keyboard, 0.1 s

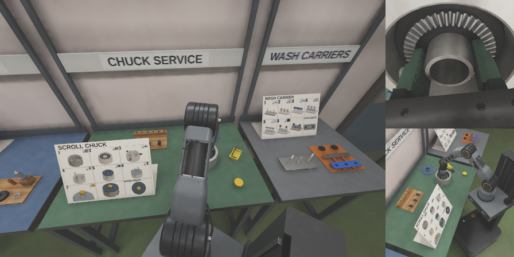R 71 703 592, 0 100 -1, -94 0 -35, 51. Base. Head -59 41. Camera 765, 0 65 76, 100 0 0

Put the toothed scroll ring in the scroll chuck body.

> a3 r9 w1 z7
